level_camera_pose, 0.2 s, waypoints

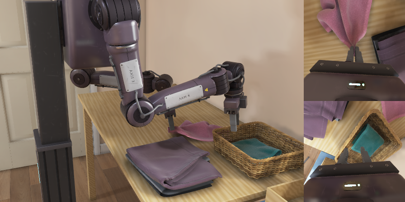R 309 461 1070, 16 98 7, 40 -13 91, 39. L 93 564 1284, 19 98 9, 7 7 -99, 5. Base. Camera 623, 0 33 95, 100 -1 0
R577615518516598507540487591039 L523641571519598509507507401005 B500500500

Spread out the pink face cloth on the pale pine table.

R577615517 L520641573519598509495510401000
